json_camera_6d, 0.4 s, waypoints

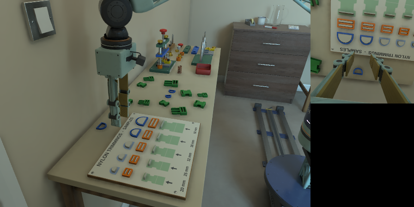R -121 39 785, -3 87 49, -29 46 -84, 52. Camera 484, 1 -88 -48
{"arm": {"position": [-0.121, 0.039, 0.785], "rotation": [0.957, 0.170, -0.237, -0.289, 0.457, -0.841], "gripper": 0.052}}

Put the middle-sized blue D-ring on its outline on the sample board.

{"arm": {"position": [-0.194, 0.040, 0.819], "rotation": [0.952, 0.210, -0.222, -0.296, 0.455, -0.840], "gripper": 0.052}}
